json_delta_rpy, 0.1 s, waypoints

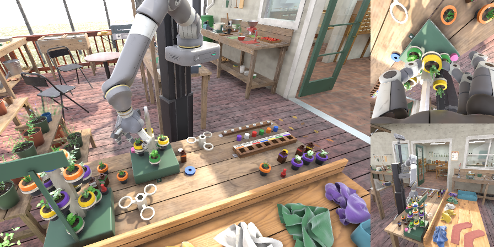R 297 -500 970, -7 17 -98, -92 -38 0, 45, tips 0 -36 176, 30 95 176, 0 32 178, -30 98 175. Base. Camera 965 -742 1520, -66 51 -55, 62 78 -2

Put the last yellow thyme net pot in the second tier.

{"arm": {"position": {"x": 1.0, "y": -0.6, "z": -4.2}, "rotation": {"roll": -0.2, "pitch": -0.1, "yaw": 0.0}, "grip": 0.33, "thumb": {"thumb_x": 0.0, "thumb_y": -3.0, "thumb_z": 0.0}, "index": {"index_x": 0.0, "index_y": -0.4, "index_z": 0.2}, "middle": {"middle_x": 0.0, "middle_y": 3.3, "middle_z": 0.1}, "ring": {"ring_x": 0.0, "ring_y": 0.8, "ring_z": -0.5}}, "base": {"forward": 0.0, "left": 0.0, "turn_left": -0.1}}
